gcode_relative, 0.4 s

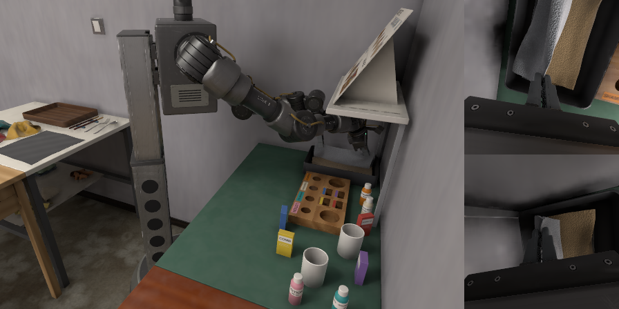R 775 -119 105, 56 8 -83, -46 -80 -39, 4. L 624 -8 106, 27 -2 -96, -56 -82 -14, 4. Base. Camera -23 -1112 668, 19 87 -45, 98 -21 1

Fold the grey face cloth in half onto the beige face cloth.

T1 G91 G1 X-8.2 Y-11.3 Z-14.3 A-5.3 B3.6 C-1.7 S0.0
T2 G91 G1 X-9.6 Y-13.3 Z-14.5 A0.0 B0.0 C0.0 S0.0
